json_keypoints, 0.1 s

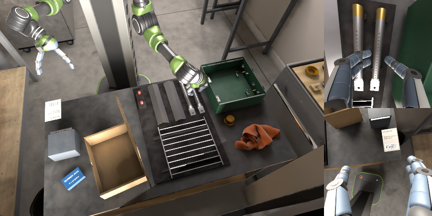R 373 -142 219, 48 13 -87, 26 -97 0, 126, tips 0 -75 146, 12 74 147, -12 74 147. L 349 535 52, -18 2 -98, -30 95 7, 30, tips 0 24 145, 12 -23 147, -12 -23 147. Base. Camera 1009 386 982, -50 -2 -86, -5 100 0
{"right": {"points": [315.5, -157.2, 322.9, 354.7, -71.4, 218.8, 392.1, -212.6, 218.9], "thumb": [0.0, -74.9, 145.6], "index": [11.5, 73.7, 146.7], "middle": [-11.5, 73.6, 146.7]}, "left": {"points": [370.4, 533.0, 169.8, 341.3, 558.9, 53.6, 356.1, 511.4, 50.0], "thumb": [0.0, 24.0, 145.3], "index": [11.5, -23.0, 146.5], "middle": [-11.5, -23.0, 146.5]}, "base": [0.0, 0.0, 0.000]}

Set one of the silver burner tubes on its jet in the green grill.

{"right": {"points": [315.2, -157.7, 322.9, 354.4, -71.7, 218.9, 391.8, -212.9, 218.9]}, "left": {"points": [371.3, 536.5, 149.4, 340.4, 560.2, 33.1, 355.2, 512.4, 30.3], "thumb": [0.0, 24.3, 145.3], "index": [11.5, -23.5, 146.0], "middle": [-11.5, -23.5, 146.0]}, "base": [0.0, -0.1, 0.000]}
